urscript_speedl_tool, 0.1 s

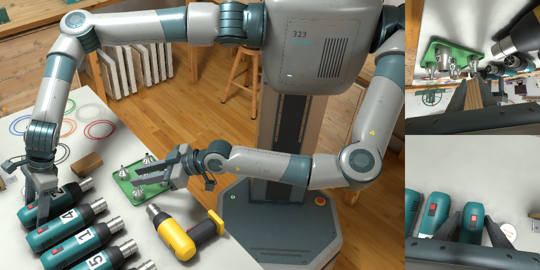R -476 903 673, -27 94 -23, -65 0 76, 69. L -192 841 759, -88 46 16, -17 0 -98, 32. Camera 1724, -1 67 74, 100 1 0

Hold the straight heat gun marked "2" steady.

speedl(in_tool([0.000, 0.000, 0.000, 0.00, 0.00, 0.00]), a=5) # right
rq_move(117) # right
speedl(in_tool([0.002, 0.008, -0.001, 0.00, 0.00, 0.00]), a=5) # left
rq_move(192) # left
